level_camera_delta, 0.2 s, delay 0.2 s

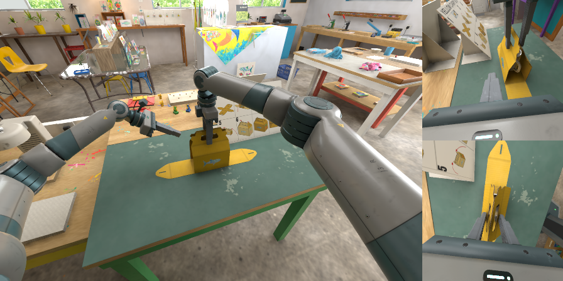R -14 460 558, 0 100 -1, 28 -1 -96, 38. L -156 477 613, 78 59 22, 28 0 -96, 0. Base. Head 10 40. Camera 616, 0 65 76, 100 0 0

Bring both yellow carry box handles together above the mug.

R500511501500500500482 L463500516499500503500 B500500500
